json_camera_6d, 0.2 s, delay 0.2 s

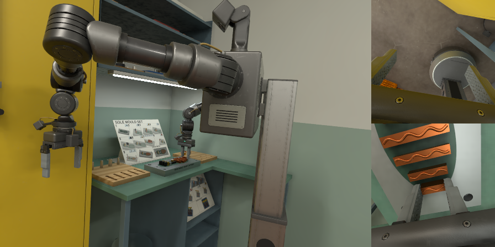R -2 220 1564, -7 99 9, -81 -11 58, 35. L -392 144 753, -8 99 9, 33 -6 94, 110. Base. Camera 409, 8 -99 -9
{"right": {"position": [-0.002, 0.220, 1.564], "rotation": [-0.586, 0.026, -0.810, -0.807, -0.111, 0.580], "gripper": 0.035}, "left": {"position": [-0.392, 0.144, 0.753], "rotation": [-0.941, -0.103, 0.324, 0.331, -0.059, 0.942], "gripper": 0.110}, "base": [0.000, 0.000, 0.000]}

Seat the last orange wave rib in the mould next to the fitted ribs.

{"right": {"position": [-0.003, 0.224, 1.565], "rotation": [-0.586, 0.026, -0.810, -0.807, -0.111, 0.580], "gripper": 0.050}, "left": {"position": [-0.392, 0.144, 0.753], "rotation": [-0.941, -0.103, 0.324, 0.331, -0.059, 0.942], "gripper": 0.110}, "base": [0.000, 0.000, 0.000]}
